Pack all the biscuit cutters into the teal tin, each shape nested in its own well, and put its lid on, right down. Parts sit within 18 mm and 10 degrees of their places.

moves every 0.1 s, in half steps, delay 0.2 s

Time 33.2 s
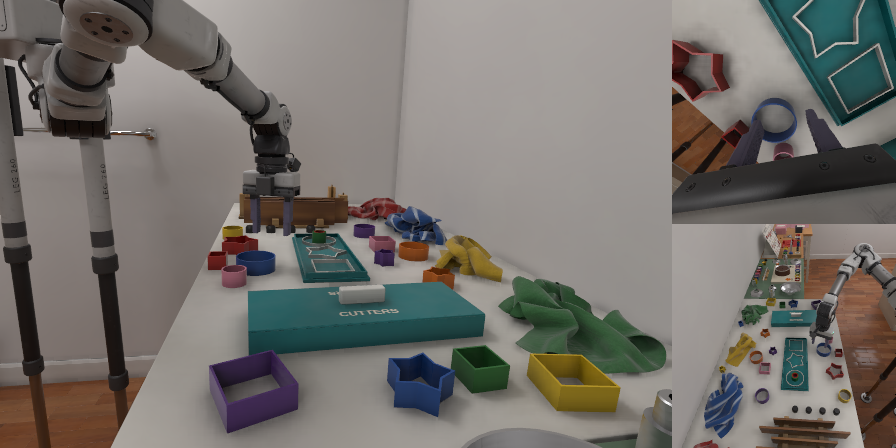C512 R466550448500600499598500478058e433460373

R450518402
R462532425
R476536454
R490526481
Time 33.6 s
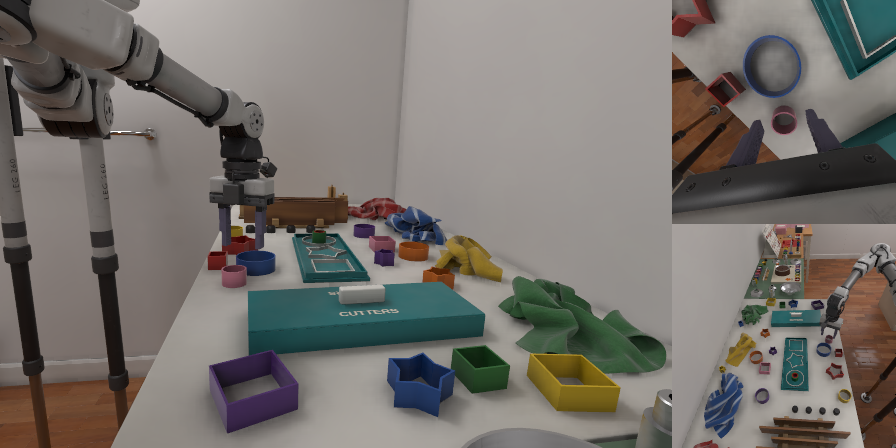C512 R455552428500600499598500478058e410464358

hold
hold
R500500500
hold
R500506498
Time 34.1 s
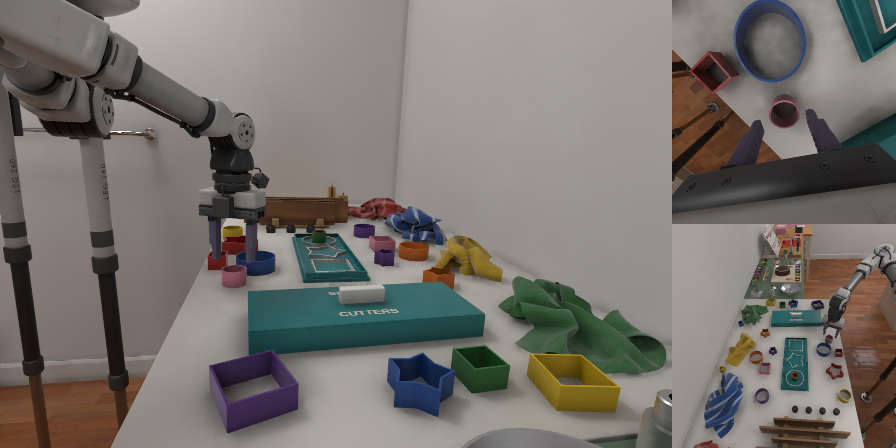C512 R453556424500600499598500478058e405466355

R500514500
R502526500
R502536500
R502536500
R500526500
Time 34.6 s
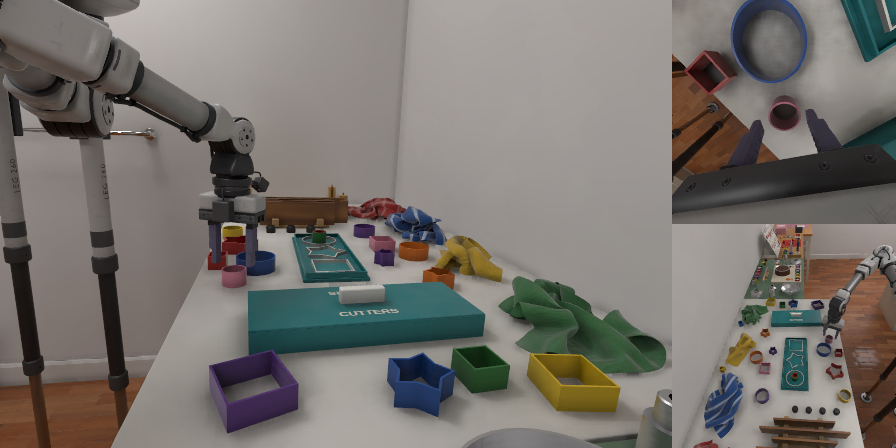C512 R453559424500600499598500478058e406468355

R500514500
R500506500
hold
hold
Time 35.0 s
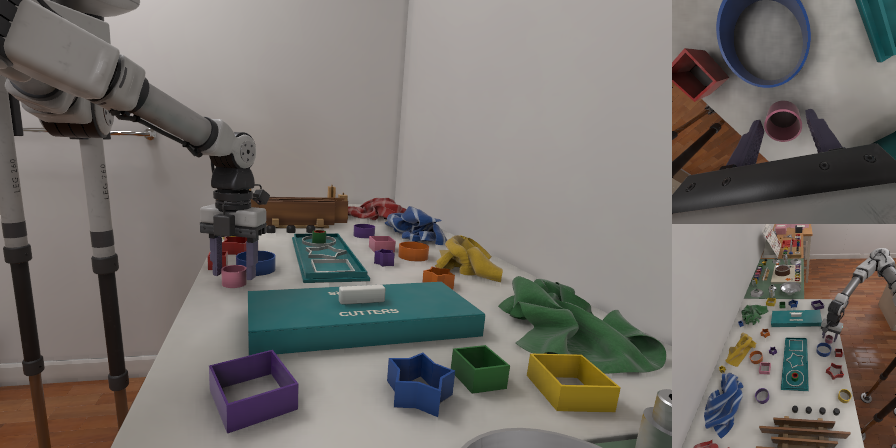C512 R454564424500600499598500478058e407471355

hold
hold
R498500500
hold
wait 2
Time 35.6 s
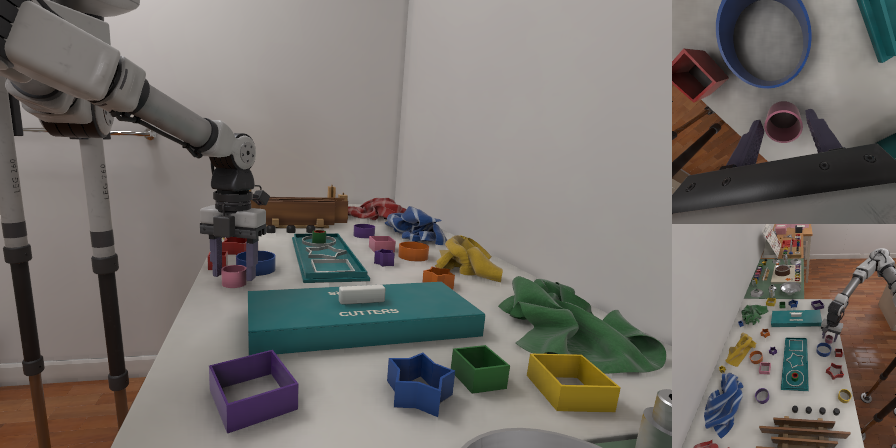C512 R453565424500600499598500478058e407471355

R500500498500500500484
hold
R500500500
hold
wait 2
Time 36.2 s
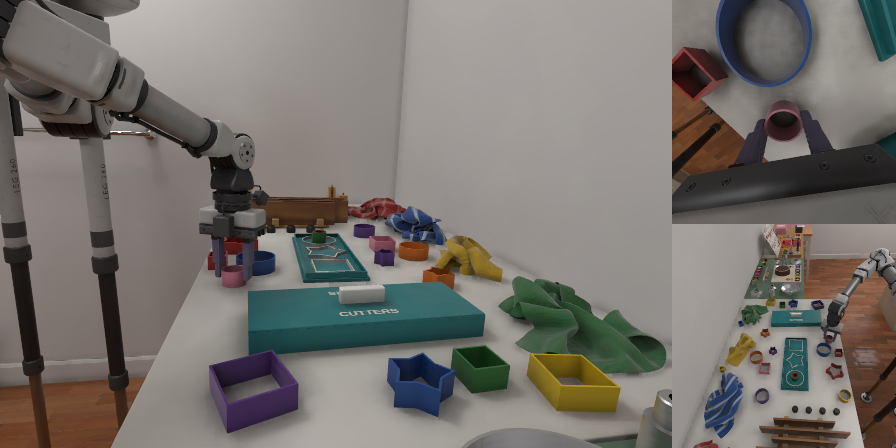C512 R453565424500600499598500478045e407471355

R500490500
R500470500
R505446508
R512424525
R524422548
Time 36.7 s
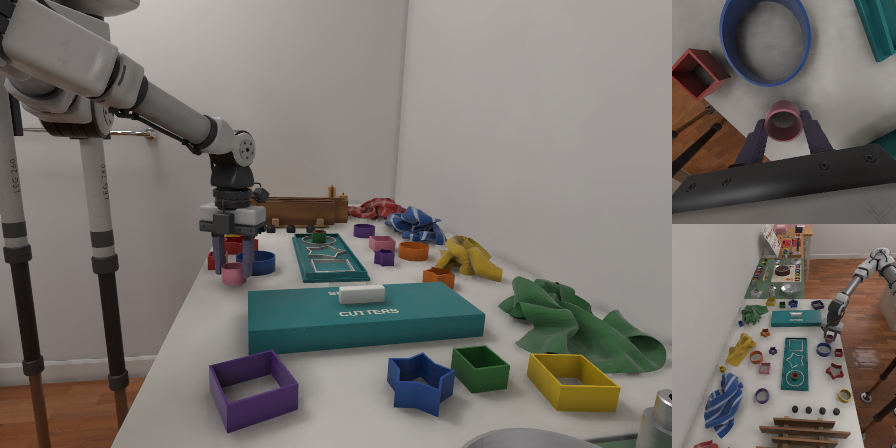C512 R453562424500600499598500478045e406470355

R536438569
R545462587
R548482595
R548494599
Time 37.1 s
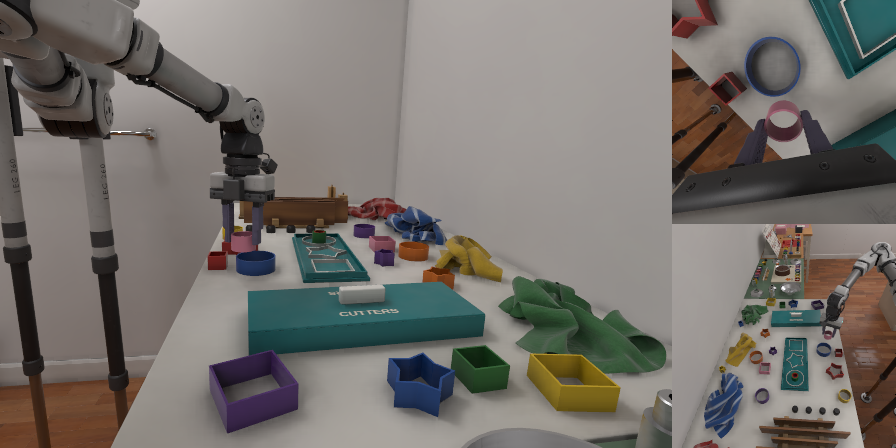C512 R458548432500600499598500478045e413462359

R548500599
R548500599
R550500596
R550500596
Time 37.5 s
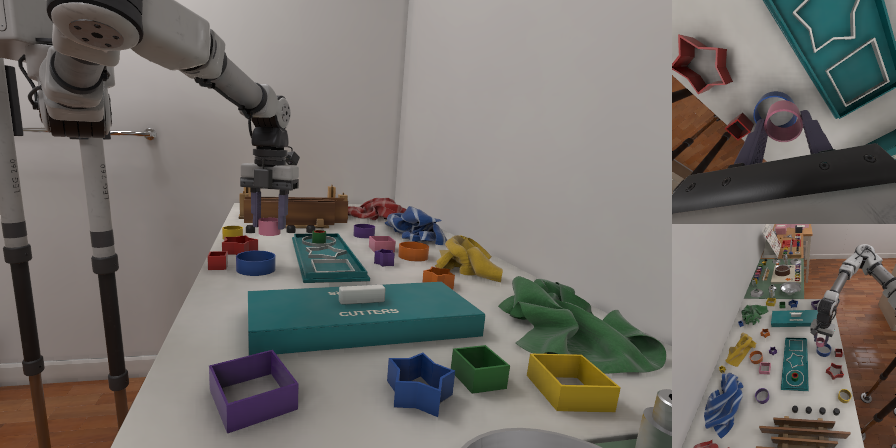C512 R466546449500600499598500478045e434462373

R550500598
R548500599
R548502597
R548508597
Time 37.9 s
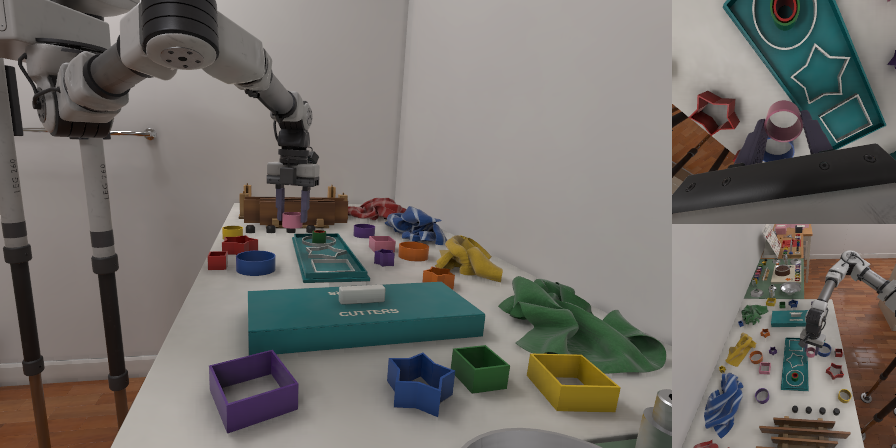C512 R476546469500600499598500478045e450465389

R548516595
R540528579
R528536552
R514534525
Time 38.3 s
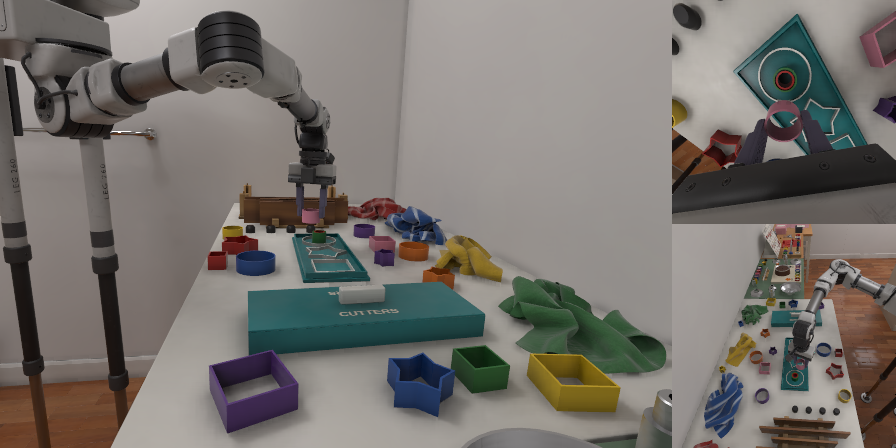C512 R487547491500600499598500478045e460469408

R507518510
hold
hold
hold
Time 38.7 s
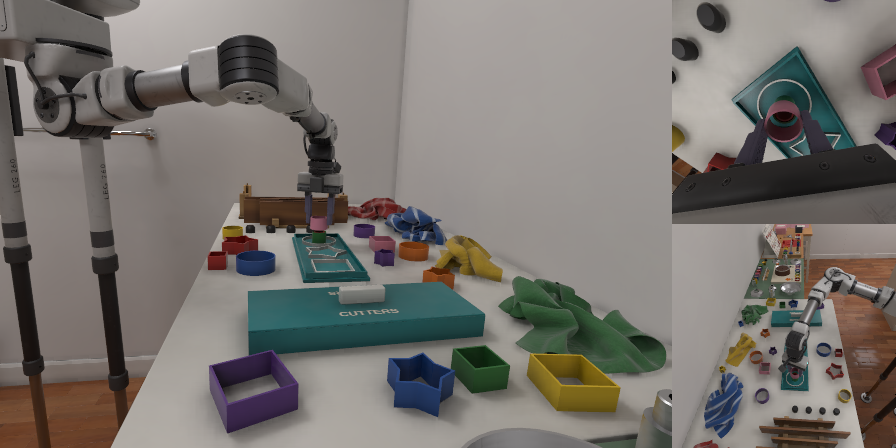C512 R491553498500600499598500478045e464473416

R498504498
R498508498
R498518498
R500526498
R500536500
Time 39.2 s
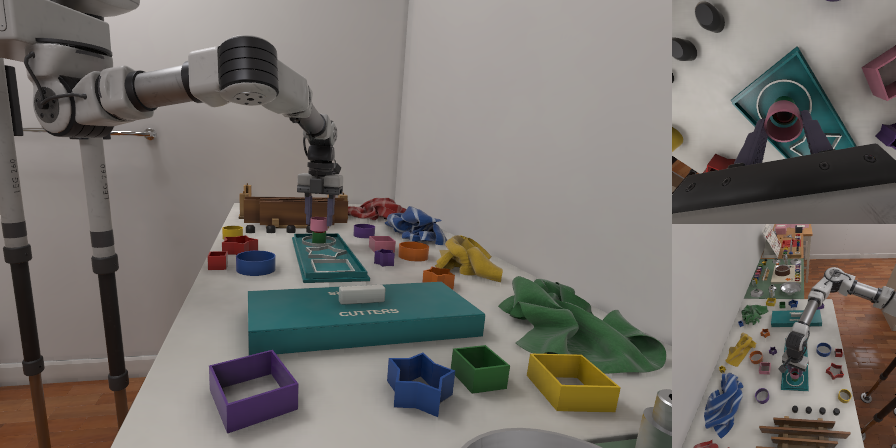C512 R491554498500600499598499478045e464473416

R500538500
R500530500
R500518500
R500508500
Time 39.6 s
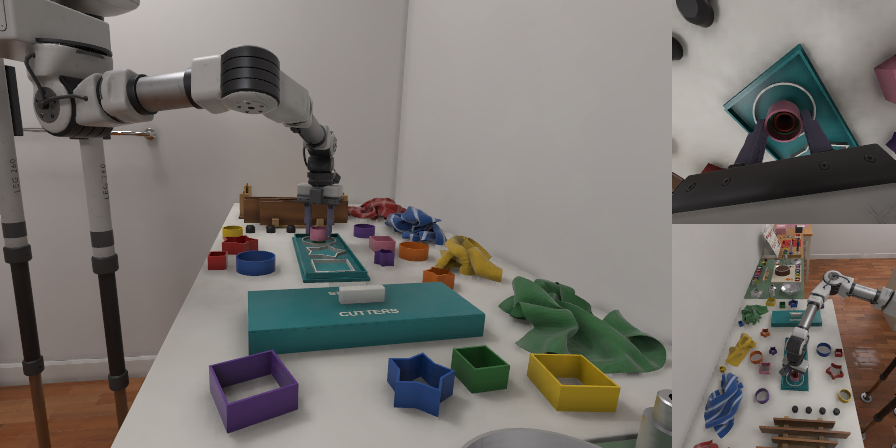C512 R491561498500600499598500478045e464477416

hold
hold
R500500500500500500522
hold
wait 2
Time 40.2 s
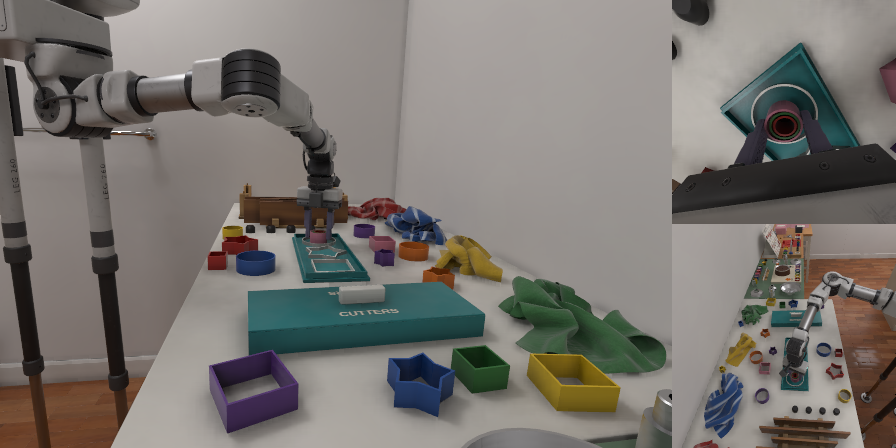C512 R491563498500600499598499478045e465478416

hold
hold
R502498500
R500482500
R496464500
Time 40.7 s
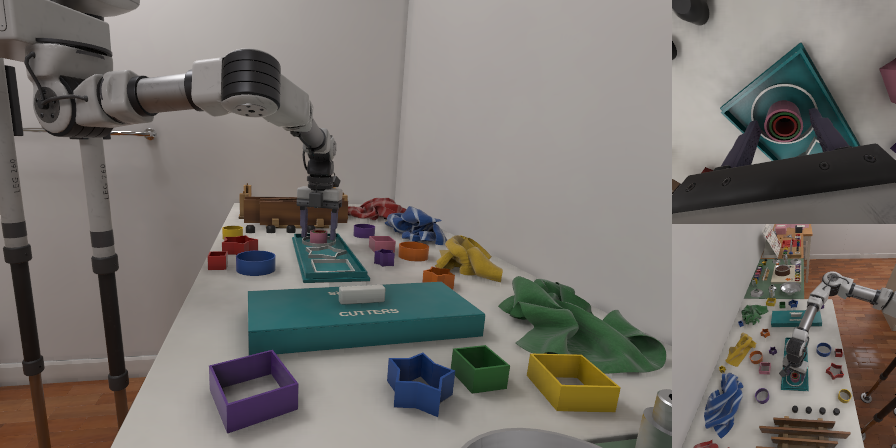C512 R491563498500600499598499478067e465478416

R474444504
R448438508
R423452514
R409474515
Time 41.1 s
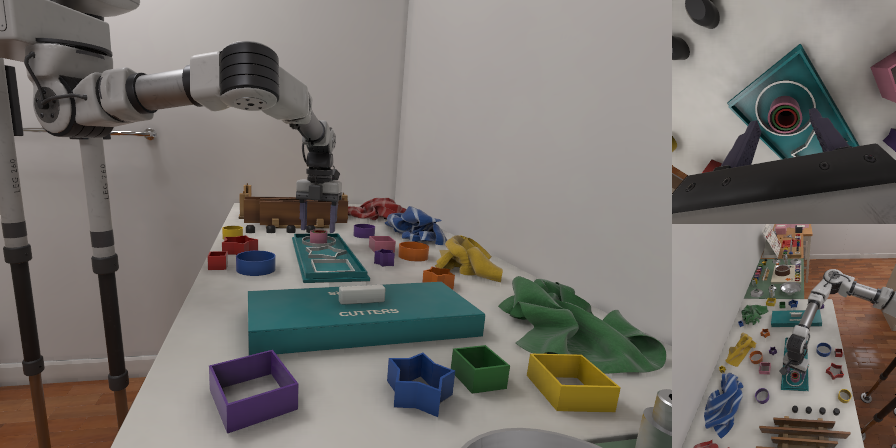C512 R489557498500600499598499478067e464474415

R401490518
R399496518
R397500518
R397500520e506498522
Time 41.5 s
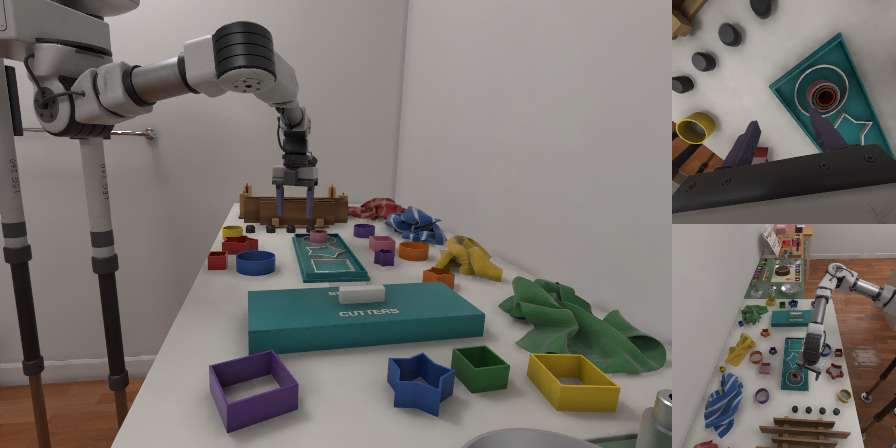C512 R472550501501600499598499478067e462468415

R399500520500500500500
R399504518
R399512518
R405520515
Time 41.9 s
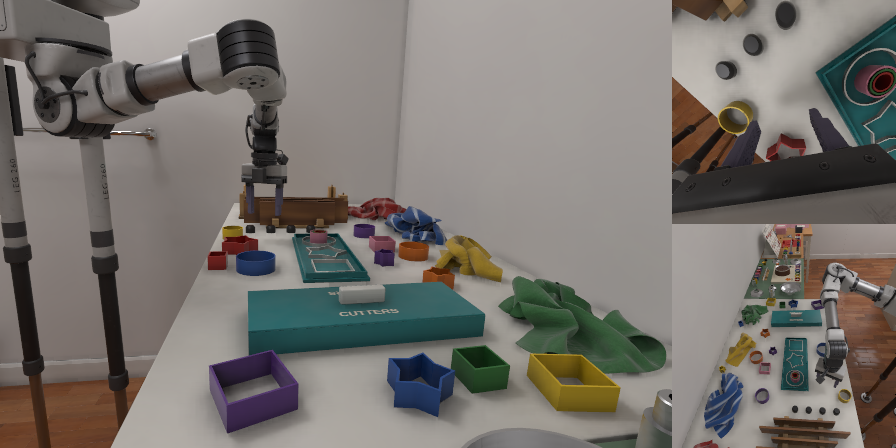C512 R454549505501600500598499478067e463466420

R431530511
R458534507
R482524503
hold
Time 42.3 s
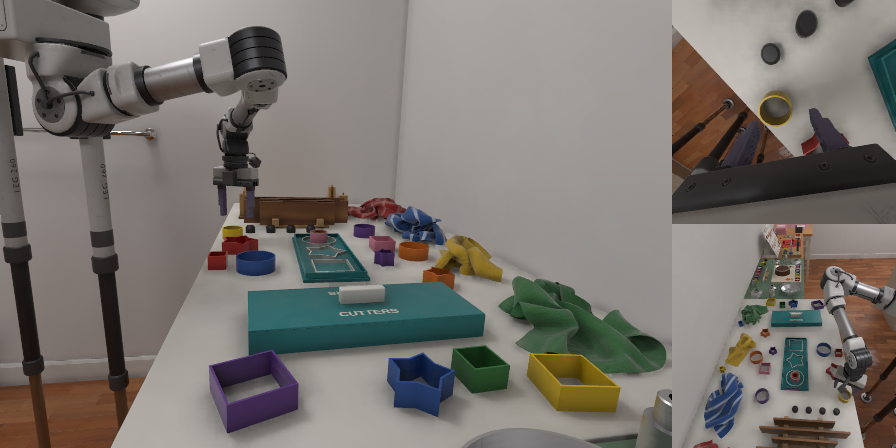C512 R433553508501600500598499478067e465467429

hold
hold
hold
hold
hold
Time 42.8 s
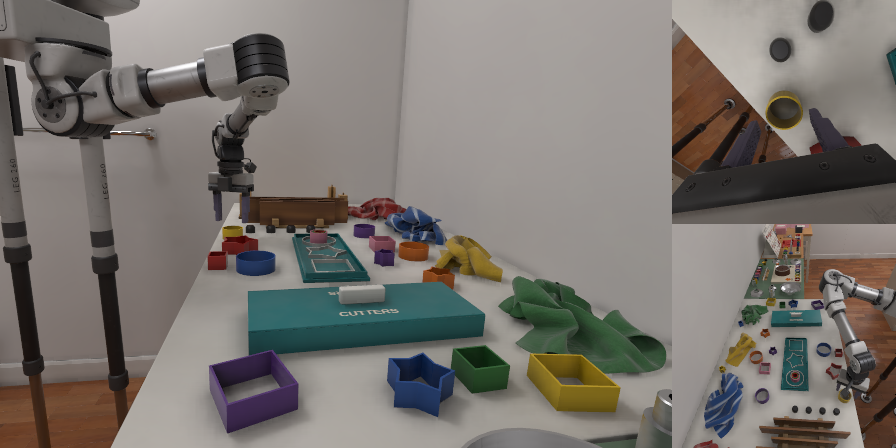C512 R431556509501600500598499478067e465468431

R502500502
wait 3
R498510500
R498522500
R500534500
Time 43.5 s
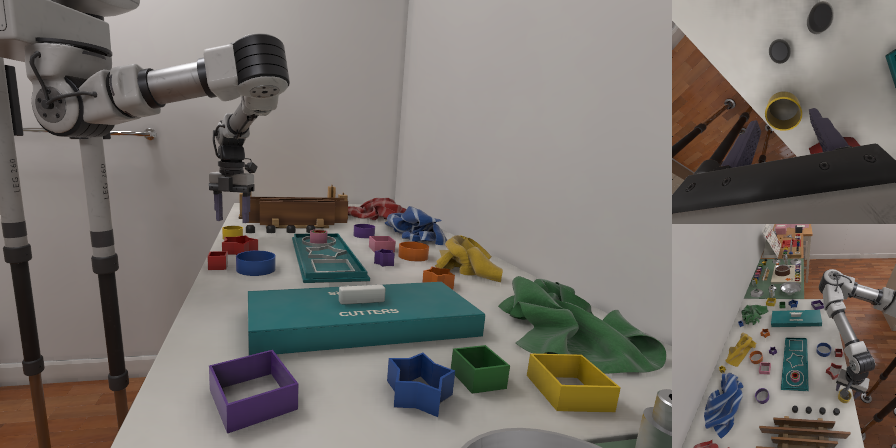C512 R431556509501600500598499478067e465469431

R500536500
R500532500
R500522500
hold
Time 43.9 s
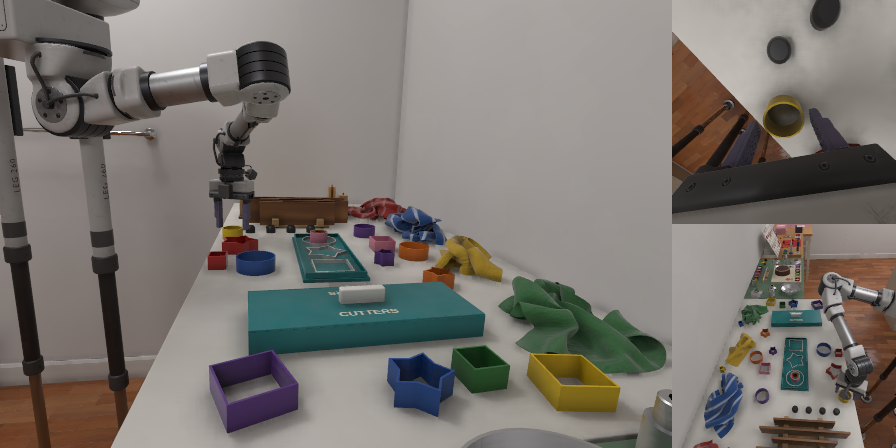C512 R431562509501600500598499478067e466472432

hold
hold
R500500500500500500484
hold
hold
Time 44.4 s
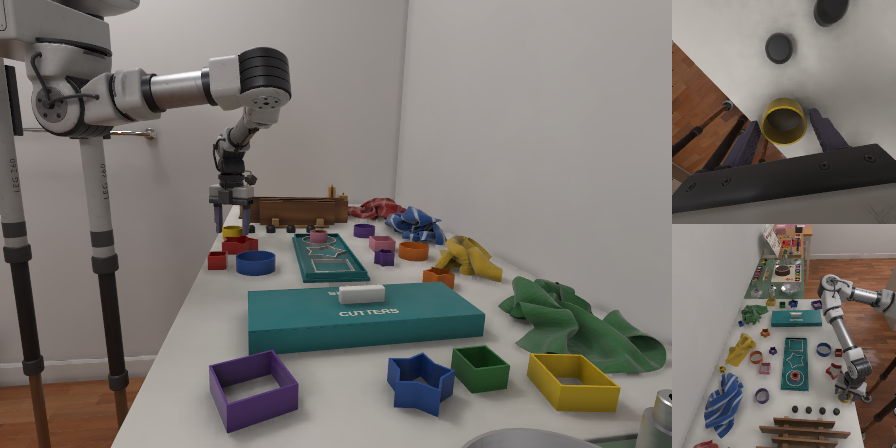C512 R431565509501600500598499478067e467473433

hold
hold
hold
R500490500
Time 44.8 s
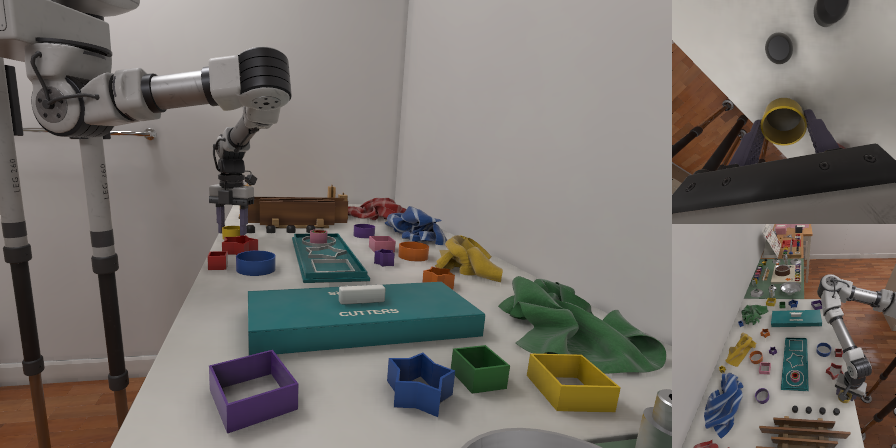C512 R431565509501600500598499478054e467473433

R500472500
R502446500
R504422500
R506406504
R513400507
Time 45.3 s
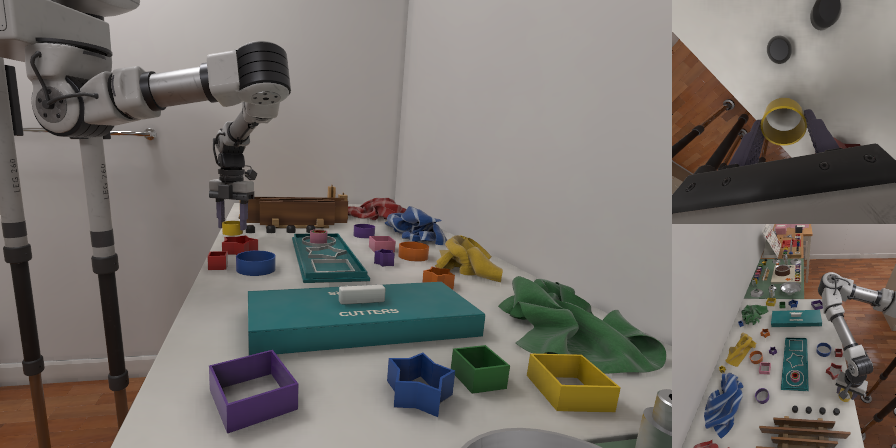C512 R431559509501600500598499478054e466470432

R525404514
R540414521e491474487
R558436530e504516500
R575466538e511532515
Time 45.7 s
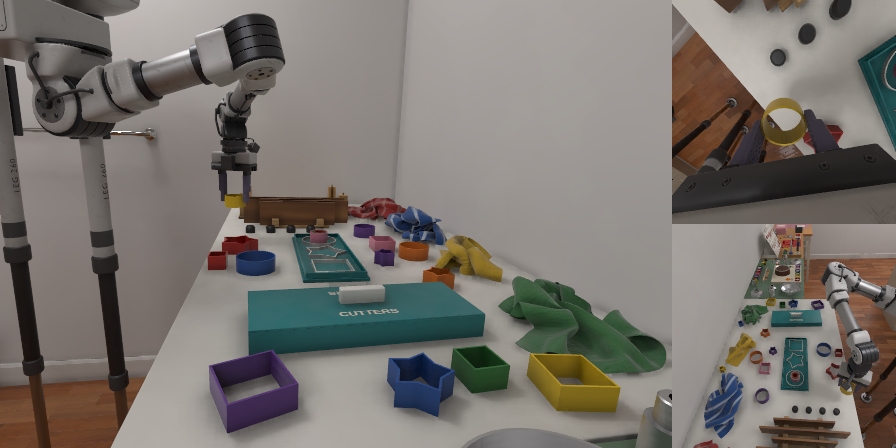C512 R434540510501600500598499478054e463460428

R577492540e512530521
R565504533
R540508521
R519504509500502498500
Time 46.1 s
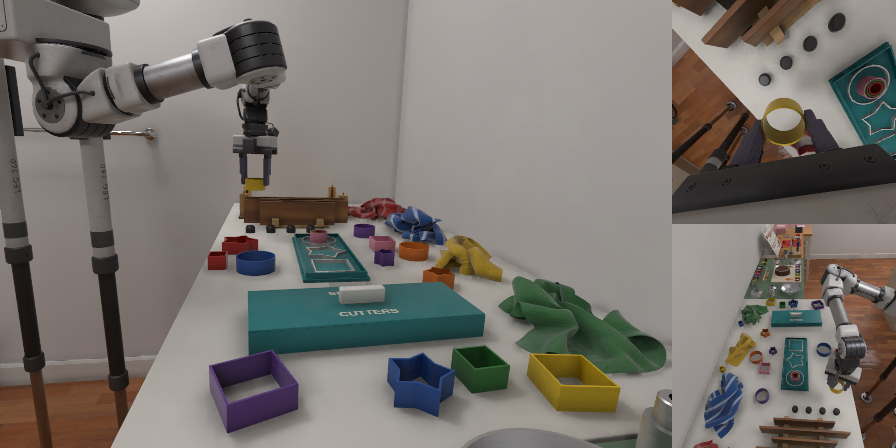C512 R448531517500600499598499478054e464464429

hold
hold
hold
hold
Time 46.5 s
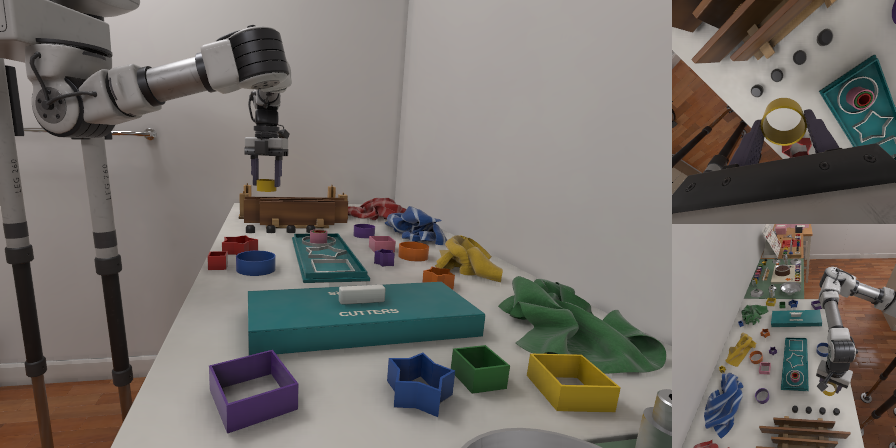C512 R453532520501600499597499477054e465465431

B507497500
B521493500
B537489500
B549486499
B557483499
